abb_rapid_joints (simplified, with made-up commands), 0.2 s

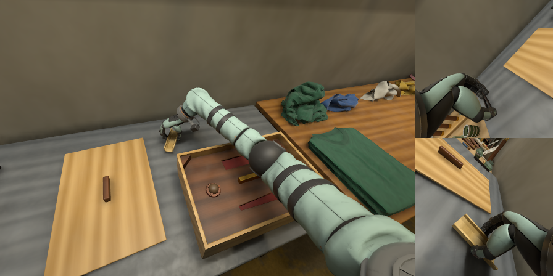R joints 71 27 -30 49 96 -82 -24, 676 -116 30, 0 -1 -100, 42 91 -1, 31, tips 13 17 105, 17 61 105, 3 61 105. L joints 71 100 -58 118 91 -63 65, 520 358 173, -1 -1 -100, -100 0 1, 30, tips 12 -18 104, 18 -61 105, 3 -61 105. Torso joints 169. Base. Head -22 33. Camera 193 -32 526, 63 -31 -71, -36 -93 9
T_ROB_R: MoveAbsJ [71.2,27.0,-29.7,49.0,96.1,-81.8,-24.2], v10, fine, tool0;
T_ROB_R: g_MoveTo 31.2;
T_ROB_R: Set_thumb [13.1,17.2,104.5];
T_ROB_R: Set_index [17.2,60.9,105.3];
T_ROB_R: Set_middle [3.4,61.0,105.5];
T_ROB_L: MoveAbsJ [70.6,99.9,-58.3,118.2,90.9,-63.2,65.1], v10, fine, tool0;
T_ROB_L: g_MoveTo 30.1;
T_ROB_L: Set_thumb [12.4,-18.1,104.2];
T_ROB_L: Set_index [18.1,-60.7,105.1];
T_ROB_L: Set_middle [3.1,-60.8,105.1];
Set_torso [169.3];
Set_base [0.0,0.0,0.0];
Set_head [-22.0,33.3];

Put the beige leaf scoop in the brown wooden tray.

T_ROB_R: MoveAbsJ [68.5,32.3,-30.0,61.6,95.8,-84.1,-12.0], v300, fine, tool0;
T_ROB_R: g_MoveTo 16.6;
T_ROB_R: Set_thumb [14.0,31.2,101.7];
T_ROB_R: Set_index [17.0,52.5,103.5];
T_ROB_R: Set_middle [3.6,55.4,104.2];
T_ROB_L: MoveAbsJ [70.6,100.0,-58.3,118.4,90.8,-63.2,65.2], v10, fine, tool0;
T_ROB_L: g_MoveTo 30.0;
T_ROB_L: Set_thumb [12.5,-18.5,104.2];
T_ROB_L: Set_index [18.1,-60.2,105.1];
T_ROB_L: Set_middle [3.1,-60.9,105.1];
Set_base [0.0,0.1,0.0];
Set_head [-21.9,33.3];
